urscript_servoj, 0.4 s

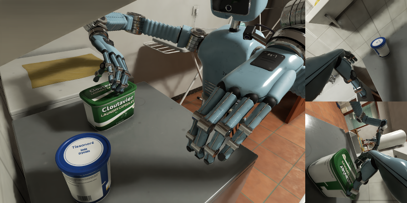R joints 102 69 -71 78 143 -58 -92, 658 -80 142, 52 14 -84, -18 98 5, 106, tips 16 27 127, 25 150 127, 6 150 127, -11 150 122, -27 151 106. L joints 75 79 -15 98 70 -90 29, 630 321 213, 0 0 -100, -100 -1 0, 108, tips 16 -21 126, 24 -156 127, 6 -157 126, -11 -158 122, -28 -157 102. Torso joints 223. Camera 891 444 434, -53 -65 -54, -79 61 4
servoj([1.7782, 1.2075, -1.2317, 1.3589, 2.4925, -1.0086, -1.6057]) # right
rq_move(5) # right
set_thumb([0.016, 0.027, 0.127]) # right
set_index([0.025, 0.150, 0.127]) # right
set_middle([0.006, 0.150, 0.127]) # right
set_ring([-0.011, 0.150, 0.122]) # right
set_little([-0.027, 0.151, 0.106]) # right
servoj([1.3083, 1.3859, -0.2613, 1.7037, 1.2233, -1.5668, 0.5105]) # left
rq_move(0) # left
set_thumb([0.016, -0.021, 0.126]) # left
set_index([0.024, -0.156, 0.127]) # left
set_middle([0.006, -0.157, 0.126]) # left
set_ring([-0.011, -0.158, 0.122]) # left
set_little([-0.028, -0.157, 0.102]) # left
set_torso([0.223])

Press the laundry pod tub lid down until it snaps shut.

servoj([1.7934, 1.2030, -1.2371, 1.3482, 2.4824, -1.0329, -1.5977]) # right
rq_move(50) # right
set_thumb([0.016, 0.035, 0.126]) # right
set_index([0.025, 0.138, 0.127]) # right
set_middle([0.006, 0.140, 0.127]) # right
set_ring([-0.011, 0.139, 0.122]) # right
set_little([-0.027, 0.143, 0.106]) # right
set_index([0.024, -0.157, 0.127]) # left
set_middle([0.006, -0.157, 0.127]) # left
set_little([-0.028, -0.157, 0.101]) # left
